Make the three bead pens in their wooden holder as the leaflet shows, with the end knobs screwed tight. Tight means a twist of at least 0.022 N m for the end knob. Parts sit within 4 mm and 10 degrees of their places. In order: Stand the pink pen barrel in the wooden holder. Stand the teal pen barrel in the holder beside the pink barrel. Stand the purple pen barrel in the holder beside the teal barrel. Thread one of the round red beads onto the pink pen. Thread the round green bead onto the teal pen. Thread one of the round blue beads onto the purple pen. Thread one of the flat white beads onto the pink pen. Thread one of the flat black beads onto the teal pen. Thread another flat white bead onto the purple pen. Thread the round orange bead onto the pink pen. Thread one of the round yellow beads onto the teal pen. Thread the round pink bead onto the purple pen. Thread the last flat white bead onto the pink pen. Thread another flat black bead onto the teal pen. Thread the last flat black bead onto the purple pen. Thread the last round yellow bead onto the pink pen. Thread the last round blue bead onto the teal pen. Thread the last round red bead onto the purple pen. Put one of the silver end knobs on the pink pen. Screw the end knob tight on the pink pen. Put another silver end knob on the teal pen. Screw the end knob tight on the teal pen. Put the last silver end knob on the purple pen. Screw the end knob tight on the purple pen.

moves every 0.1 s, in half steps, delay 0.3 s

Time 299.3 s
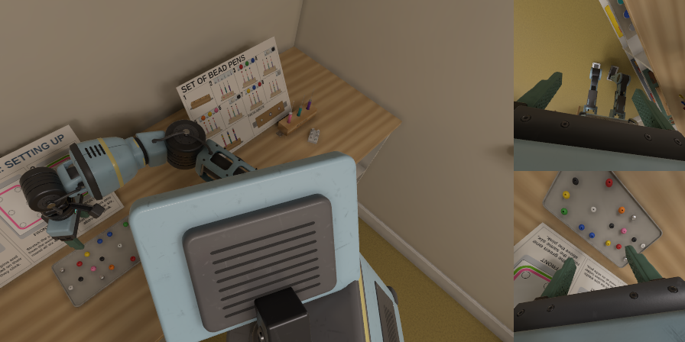C556 R403710332500600500517500401078e469662373 L468678233500600500505500600110e468641159

R488526485502464501500
R488526485500464500492
R488524485500462500500
R488524485500462500492
R488526485500462500500
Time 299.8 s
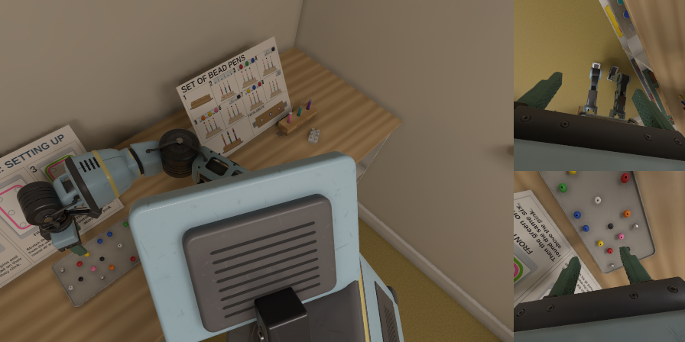C556 R400718327500600500553500415054e466667368 L468678233500600500505500600110e468641159

R487526487499462502492
R488526485499462502500
R490526486500462500492
R489526488500462500500
R489526488500464500494
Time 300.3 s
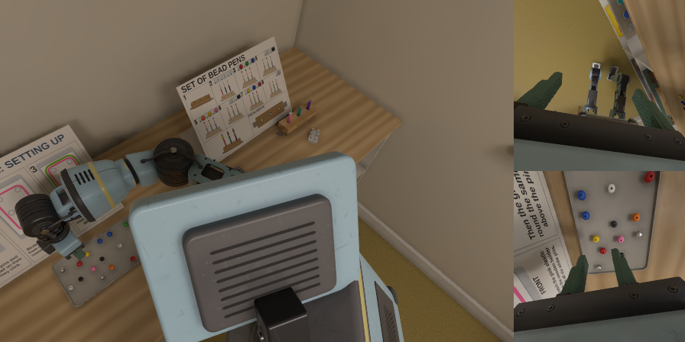C556 R397724324500600500578500437038e463670364 L468678233500600500505500600110e468641159

R492528491500466500500
R494526494500470500500
R497516495500482500500
R499506497
hold
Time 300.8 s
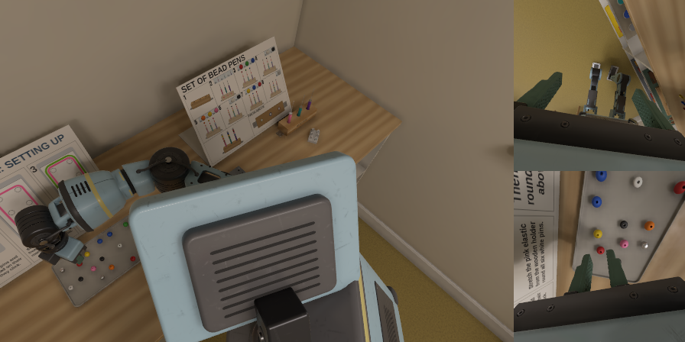C556 R394731321500600500595500468023e461674360 L468678233500600500505500600110e468641159

hold
R501518498
R501536496
R501538496
R498528499
R500516500e502500501
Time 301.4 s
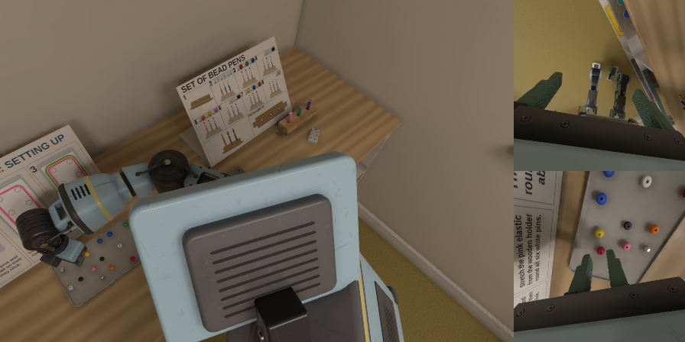C556 R394734320500600500596500472023e461675359 L468678233500600500505500600110e468641159

hold
hold
hold
hold
R500498500
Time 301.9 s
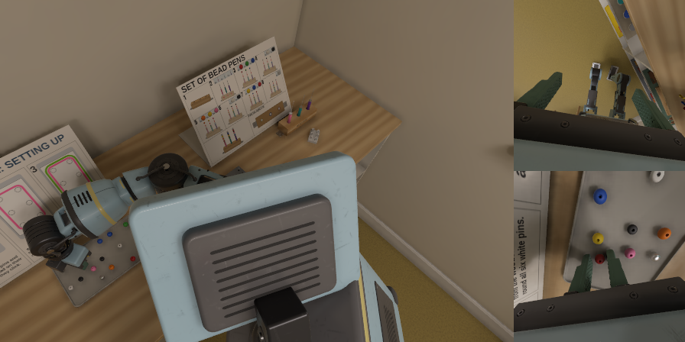C556 R394741320500600500596500472023e461678359 L468678234500600500505500600110e468641159

hold
R500498500
R500500500500500500477
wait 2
R500500500
hold
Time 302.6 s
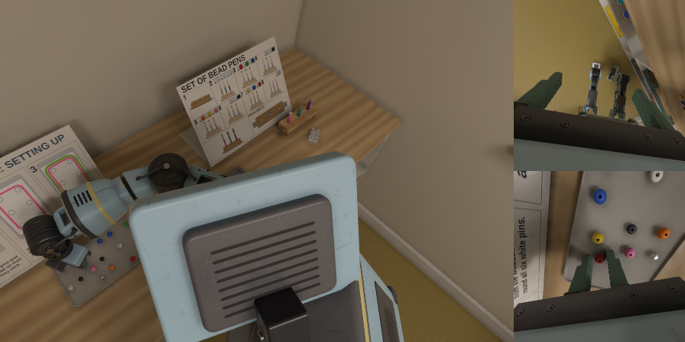C556 R394740320500600500596500472022e461678359 L468678233500600500505500600110e468641159

hold
R503478503
R509460510
R534456531
R560466552
R573474565
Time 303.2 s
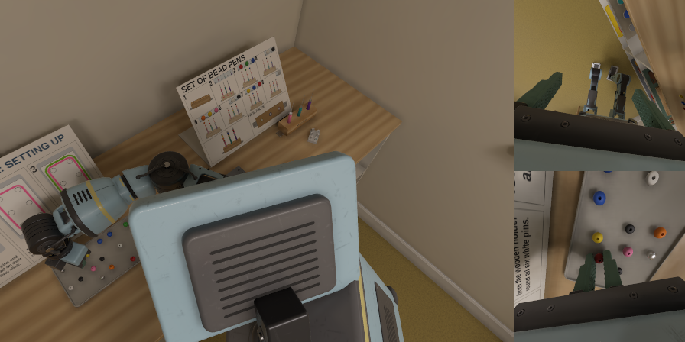C556 R394737320500600500596500472014e461677359 L468678233500600500505500600110e468641159

R578480569
R580482569
R580484569
R580482569
R580482569
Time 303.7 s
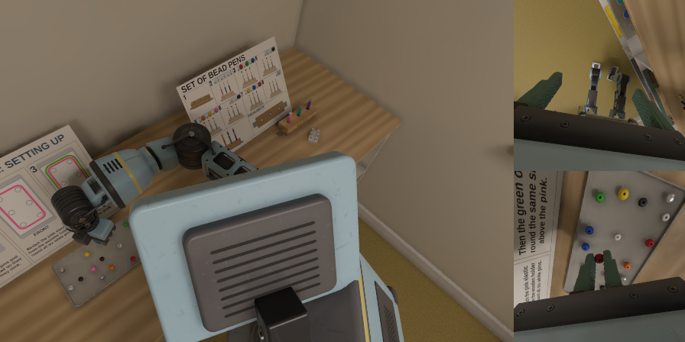C556 R412729335499600500596501472014e473672379 L468678234500600500505500600110e468641159

R580482569e587492561
R580484569
R578484569
R578484569
R578482569
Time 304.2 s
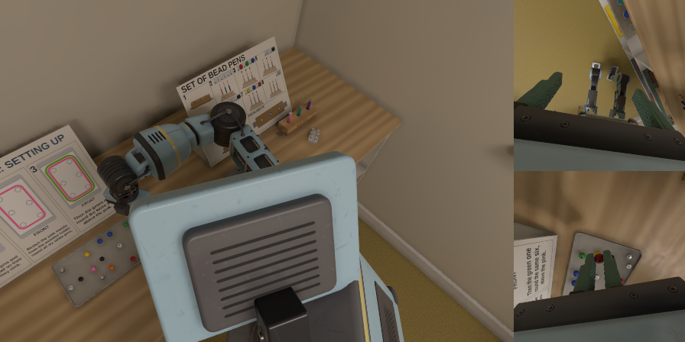C556 R433724354499600500596501472014e494671398 L468678234500600500505500600110e468641159

R580482569
R580482569
R578482569
R578484569
R578484569
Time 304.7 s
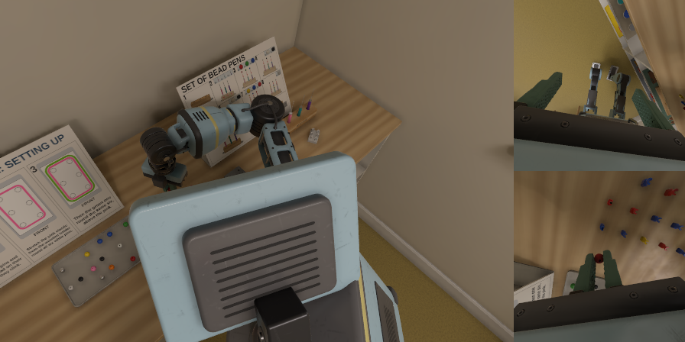C556 R457719375500600500596500472014e526673410 L468678234500600500505500600110e468641159

R579482567
R579482567e588522490 Le499500502
R578484569
R578484569e580508481 Le500500500
R578484569e580486475
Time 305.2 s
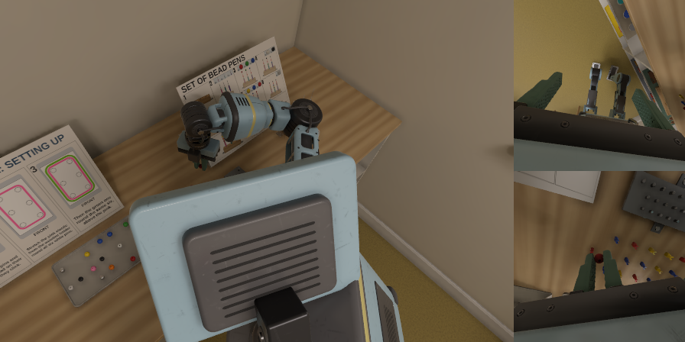C556 R476714392500600500596500472014e547676410 L468678234500600500505500600110e468641159

R579482567e579470472
R578480569e579460468
R578482569e569450464
R578482569500500500500e562444462
R578480569e551444462
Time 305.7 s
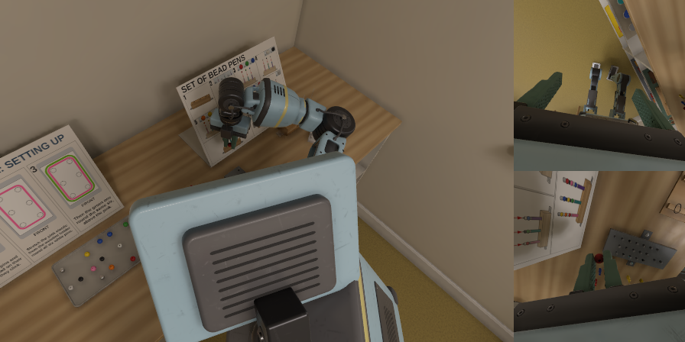C556 R497709411500600500596500472014e570675404 L468678234500600500505500600110e468641159

R578480569e541460467
R578482569e532484475
R578484569
R578484569
R579482567
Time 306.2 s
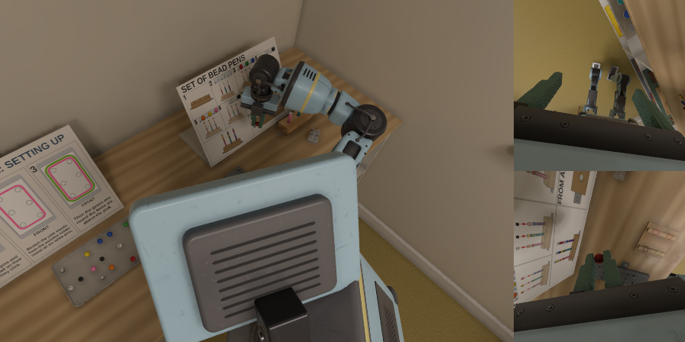C556 R519704430500600499596500472014e586662395 L468678233500600500505500600110e468641159

R579484567
R572488562e500500500
R564494555e495492503
R543506540e497484497
R524516523e499490496
